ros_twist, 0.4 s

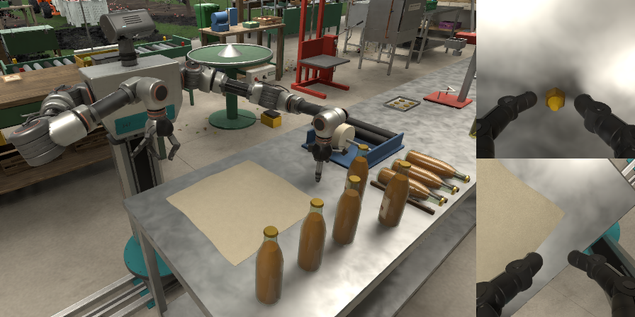R 419 -65 190, 0 0 -100, -68 -73 0, 24, tips 0 -22 145, 23 103 129, 0 19 146, -23 103 129. L 674 470 18, 0 0 -100, 56 -83 0, 36, tips 0 28 145, 23 -101 131, 0 -26 147, -23 -101 131. Base. Camera 1334 -425 742, -69 51 -51, 61 80 -2

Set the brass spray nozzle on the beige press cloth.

right_twist: {linear: {x: 0.000, y: 0.000, z: 0.000}, angular: {x: 0.00, y: 0.00, z: 0.00}}
right_gripper: {position: 0.024}
right_thumb: {thumb_x: 0.000, thumb_y: 0.000, thumb_z: 0.000}
right_index: {index_x: 0.000, index_y: 0.000, index_z: 0.000}
right_middle: {middle_x: 0.000, middle_y: 0.000, middle_z: 0.000}
right_ring: {ring_x: 0.000, ring_y: 0.000, ring_z: 0.000}
left_twist: {linear: {x: 0.001, y: 0.000, z: -0.002}, angular: {x: 0.00, y: 0.00, z: 0.00}}
left_gripper: {position: 0.015}
left_thumb: {thumb_x: 0.000, thumb_y: -0.023, thumb_z: 0.000}
left_index: {index_x: 0.000, index_y: 0.000, index_z: 0.000}
left_middle: {middle_x: 0.000, middle_y: 0.023, middle_z: 0.000}
left_ring: {ring_x: 0.000, ring_y: 0.000, ring_z: 0.000}
cmd_vel: {linear: {x: 0.000, y: 0.000}, angular: {z: 0.000}}
